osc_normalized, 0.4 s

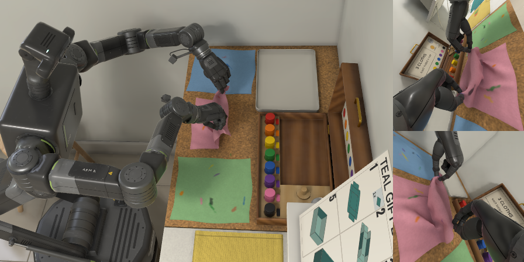R 566 111 89, 28 1 -96, 72 66 21, 0, tips 15 43 123, 24 53 125, 6 51 123, -10 43 56, -22 42 51. L 566 282 91, 28 0 -96, -55 82 -17, 0, tips 15 -39 123, 16 -56 124, 7 -44 65, -10 -42 57, -22 -41 52. Base. Camera 713 -1015 1433, -12 63 -77, 99 10 -8

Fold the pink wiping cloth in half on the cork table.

[-0.054, 0.000, -0.007, -0.004, -0.031, -0.003, 1.00, 0.002, 0.006, 0.005, 0.000, 0.000, 0.000, -0.004, -0.008, 0.003, 0.000, 0.000, 0.000, 0.000, 0.000, 0.000, -0.055, -0.005, -0.007, -0.003, -0.029, -0.012, 1.00, 0.000, 0.000, 0.000, 0.000, 0.000, 0.000, 0.000, 0.000, 0.000, 0.000, 0.000, 0.000, 0.000, 0.000, 0.000, 0.000, 0.000, 0.000]
